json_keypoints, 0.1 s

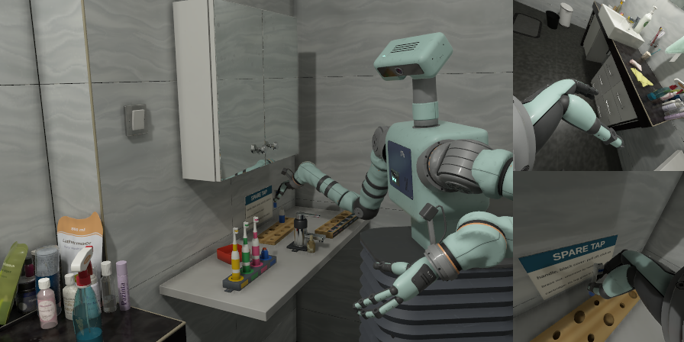R 381 -681 901, 61 3 -79, 4 -100 -1, 0, tips 13 31 104, 14 48 105, 6 38 53. L 295 456 1034, 64 -68 -37, -52 -73 45, 81, tips 13 10 103, 18 -89 104, 3 -89 105. Base. Camera 510 1225 1401, -3 -98 -19, -100 3 -3
{"right": {"points": [308.4, -685.2, 995.9, 381.1, -671.5, 900.8, 381.9, -691.5, 900.7], "thumb": [13.1, 31.4, 103.8], "index": [13.9, 48.3, 105.1], "middle": [5.6, 38.2, 52.6]}, "left": {"points": [218.2, 537.5, 1078.0, 268.5, 419.4, 1056.6, 320.5, 492.6, 1011.2], "thumb": [12.7, 10.3, 103.3], "index": [17.8, -89.0, 104.3], "middle": [3.4, -89.5, 105.3]}, "base": [0.0, 0.0, 0.000]}

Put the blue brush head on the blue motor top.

{"right": {"points": [293.9, -706.2, 1005.1, 366.9, -704.8, 909.3, 364.6, -724.7, 909.4], "thumb": [13.9, 41.9, 100.2], "index": [15.4, 37.3, 101.1], "middle": [5.5, 38.2, 52.5]}, "left": {"points": [218.4, 537.3, 1078.0, 268.7, 419.2, 1056.7, 320.7, 492.3, 1011.3]}, "base": [0.0, 0.2, 0.000]}
